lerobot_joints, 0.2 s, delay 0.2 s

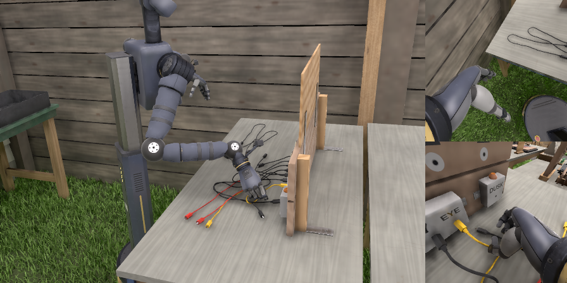R joints -36 20 29 114 -11 -68 116, 260 -578 31, 47 -17 -87, -37 -93 -1, 13, tips 17 27 106, 17 67 108, 7 43 75, -10 40 66, -22 39 60. L joints 28 91 -47 124 78 -50 50, 390 330 192, -27 -33 -90, -95 -9 31, 96, tips 15 12 123, 21 -106 124, 4 -106 125, -13 -107 122, -28 -104 102. Torso joints 783. Base. Camera -478 -1726 828, 38 84 -38, 90 -43 -5
{"right_j1.pos": -36.5, "right_j2.pos": 19.6, "right_j3.pos": 28.9, "right_j4.pos": 113.9, "right_j5.pos": -11.0, "right_j6.pos": -67.8, "right_j7.pos": 115.6, "right_grip.pos": 14, "right_thumb_x.pos": 17.4, "right_thumb_y.pos": 26.9, "right_thumb_z.pos": 106.4, "right_index_x.pos": 17.2, "right_index_y.pos": 67.3, "right_index_z.pos": 107.7, "right_middle_x.pos": 6.6, "right_middle_y.pos": 43.0, "right_middle_z.pos": 74.6, "right_ring_x.pos": -9.8, "right_ring_y.pos": 40.3, "right_ring_z.pos": 66.1, "right_little_x.pos": -21.5, "right_little_y.pos": 39.3, "right_little_z.pos": 59.6, "left_j1.pos": 28.3, "left_j2.pos": 91.2, "left_j3.pos": -46.6, "left_j4.pos": 124.5, "left_j5.pos": 78.2, "left_j6.pos": -49.9, "left_j7.pos": 49.7, "left_grip.pos": 100, "left_thumb_x.pos": 15.0, "left_thumb_y.pos": 12.0, "left_thumb_z.pos": 123.1, "left_index_x.pos": 21.1, "left_index_y.pos": -105.7, "left_index_z.pos": 124.2, "left_middle_x.pos": 4.0, "left_middle_y.pos": -106.2, "left_middle_z.pos": 125.3, "left_ring_x.pos": -12.5, "left_ring_y.pos": -106.9, "left_ring_z.pos": 121.5, "left_little_x.pos": -28.1, "left_little_y.pos": -104.4, "left_little_z.pos": 102.2, "t1.pos": 783.4, "forward.pos": 0.0, "left.pos": 0.0, "turn_left.pos": 0.0}

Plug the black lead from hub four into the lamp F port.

{"right_j1.pos": -35.0, "right_j2.pos": 20.3, "right_j3.pos": 28.8, "right_j4.pos": 112.4, "right_j5.pos": -10.7, "right_j6.pos": -67.9, "right_j7.pos": 115.3, "right_grip.pos": 14, "right_thumb_x.pos": 17.4, "right_thumb_y.pos": 26.9, "right_thumb_z.pos": 106.4, "right_index_x.pos": 16.7, "right_index_y.pos": 68.0, "right_index_z.pos": 107.2, "right_middle_x.pos": 6.6, "right_middle_y.pos": 43.1, "right_middle_z.pos": 74.8, "right_ring_x.pos": -9.9, "right_ring_y.pos": 40.1, "right_ring_z.pos": 65.4, "right_little_x.pos": -21.4, "right_little_y.pos": 39.2, "right_little_z.pos": 60.1, "left_j1.pos": 28.3, "left_j2.pos": 91.1, "left_j3.pos": -46.5, "left_j4.pos": 124.4, "left_j5.pos": 78.2, "left_j6.pos": -50.0, "left_j7.pos": 49.7, "left_grip.pos": 100, "left_thumb_x.pos": 15.0, "left_thumb_y.pos": 12.0, "left_thumb_z.pos": 123.1, "left_index_x.pos": 21.1, "left_index_y.pos": -105.6, "left_index_z.pos": 124.2, "left_middle_x.pos": 4.0, "left_middle_y.pos": -106.2, "left_middle_z.pos": 125.3, "left_ring_x.pos": -12.6, "left_ring_y.pos": -106.9, "left_ring_z.pos": 121.5, "left_little_x.pos": -28.2, "left_little_y.pos": -104.4, "left_little_z.pos": 102.2, "t1.pos": 783.3, "forward.pos": 0.0, "left.pos": 0.0, "turn_left.pos": 0.0}
